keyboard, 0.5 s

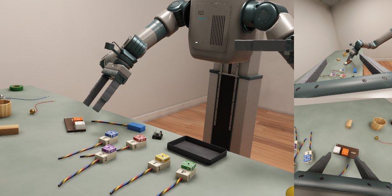R -174 303 1040, -53 77 -36, -48 8 87, 91. L 257 60 853, -95 7 31, 32 9 95, 128. Camera 376, 1 25 97, 100 -5 0

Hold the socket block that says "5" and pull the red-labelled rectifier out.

R> a3 f4 s22 i2 e6 j2
